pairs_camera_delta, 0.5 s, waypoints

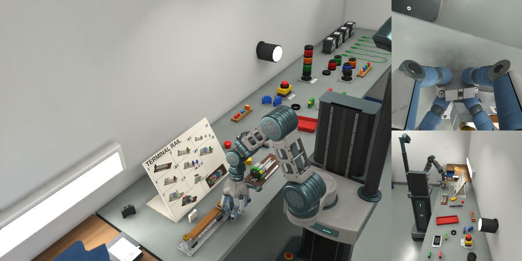R 168 341 1570, 1 92 40, -94 14 -31, 26, tips 0 -23 156, 23 0 156, 0 22 156, -23 0 156. Base. Camera 2015, -9 -82 -56

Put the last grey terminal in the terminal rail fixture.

position x=-1 y=-11 z=-8 grip=-20 thumb thumb_x=+0 thumb_y=+21 thumb_z=-10 index index_x=-30 index_y=+0 index_z=-17 middle middle_x=+0 middle_y=-30 middle_z=-18 ring ring_x=+30 ring_y=+0 ring_z=-17 | base forward=+0 left=+0 turn_left=+0.0
